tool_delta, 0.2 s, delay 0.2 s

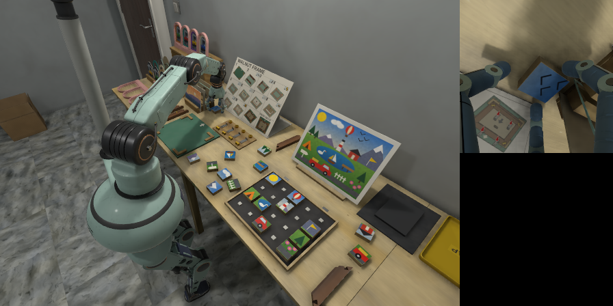R -103 778 1220, -6 100 7, -70 -10 71, 70, tips 0 -43 146, 37 21 147, -37 21 147. Base. Camera 805, -2 69 73, 100 4 0

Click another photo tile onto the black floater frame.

R499501507500500500501t500500500i500500500m500500500 B500500500
